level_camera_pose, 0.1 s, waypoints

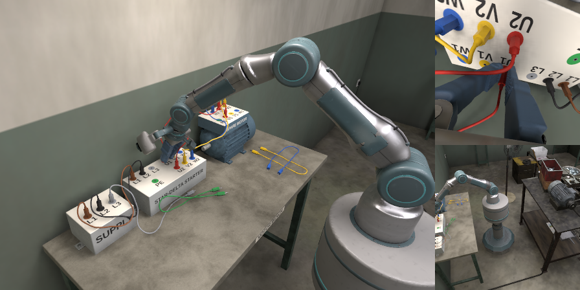R -172 619 923, -33 91 24, -62 -2 -79, 11. Base. Camera 731, 2 52 86, 100 -4 0
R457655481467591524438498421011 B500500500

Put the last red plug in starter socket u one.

R457656481467591524438498422000
